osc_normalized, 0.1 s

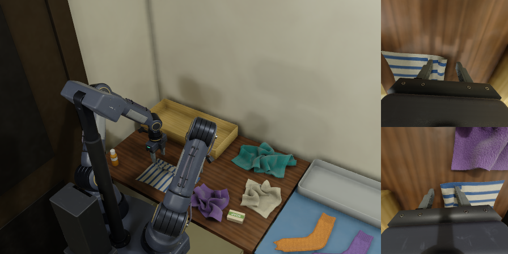R 455 -44 30, 0 0 -100, -100 0 0, 53. L 456 188 30, 1 0 -100, 100 -1 1, 59. Base. Camera -607 -828 1376, 62 47 -63, 57 -82 -5

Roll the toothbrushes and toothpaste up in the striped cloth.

[-0.040, 0.001, -0.001, 0.000, 0.000, 0.000, 0.19, -0.045, -0.002, 0.000, -0.007, -0.001, 0.000, 0.08, 0.000, 0.000, 0.000]
